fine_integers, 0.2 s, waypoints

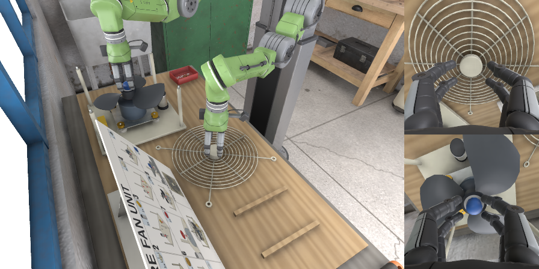R 652 -30 161, -1 0 -100, 43 90 0, 34, tips 18 -25 147, 18 25 147, -18 27 147, -18 -25 146. L 522 299 57, -1 -1 -100, 69 73 -1, 56, tips 19 36 146, 18 -36 147, -18 -36 146, -18 36 146. Base. Camera 881 723 630, -43 -58 -69, -81 59 1
65243,-2984,16125,-6862,-30548,3,3377,1837,-2477,14673,1842,2501,14677,-1842,2708,14700,-1842,-2495,14636,52161,29948,5652,-11562,-29167,112,5587,1866,3566,14635,1842,-3620,14652,-1842,-3604,14636,-1842,3626,14645,0,0,0

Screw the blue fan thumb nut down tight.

61597,-759,16169,-6975,-30628,45,3420,1838,-2463,14652,1842,2545,14630,-1842,2471,14678,-1842,-2502,14671,52116,29939,5655,-11563,-29172,116,5607,1866,3565,14630,1842,-3630,14654,-1842,-3588,14638,-1842,3661,14645,35,-29,-13
